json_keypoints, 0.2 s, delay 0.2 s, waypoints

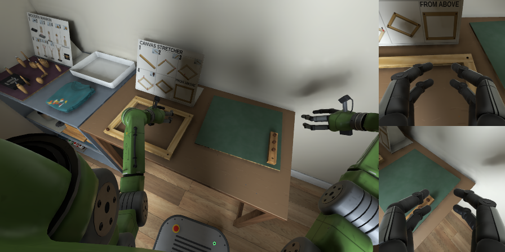R 667 -342 195, 54 46 -71, 65 -76 0, 46, tips 18 -31 147, 18 31 146, -18 31 146, -18 -31 146. L 586 305 88, 74 -13 -66, -17 -99 -1, 34, tips 18 25 147, 18 -25 146, -18 -24 146, -18 24 146. Base. Head 18 54. Camera 103 22 725, 56 18 -81, 31 -95 0
{"right": {"points": [601.9, -396.7, 279.5, 645.4, -316.6, 194.9, 687.7, -366.6, 194.6], "thumb": [18.4, -30.9, 146.7], "index": [18.4, 30.6, 146.5], "middle": [-18.4, 30.7, 146.3], "ring": [-18.4, -30.6, 146.3]}, "left": {"points": [497.1, 320.1, 167.2, 581.7, 278.7, 88.1, 590.9, 331.5, 88.5], "thumb": [18.4, 24.9, 146.6], "index": [18.4, -24.7, 146.3], "middle": [-18.4, -24.2, 146.2], "ring": [-18.4, 24.3, 146.3]}, "base": [0.0, 0.0, 0.000], "head": [0.310, 0.939]}

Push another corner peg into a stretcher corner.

{"right": {"points": [602.1, -397.0, 279.1, 645.6, -316.8, 194.6, 687.9, -366.8, 194.2], "thumb": [18.4, -31.9, 146.7], "index": [18.4, 30.9, 146.7], "middle": [-18.4, 31.0, 146.4], "ring": [-18.4, -30.8, 146.3]}, "left": {"points": [523.1, 221.0, 167.0, 608.7, 181.1, 88.2, 616.4, 234.3, 88.0], "thumb": [18.4, 25.0, 146.6], "index": [18.4, -24.5, 146.3], "middle": [-18.4, -23.5, 146.1], "ring": [-18.4, 24.1, 146.2]}, "base": [0.3, -0.2, -0.001], "head": [0.308, 0.939]}
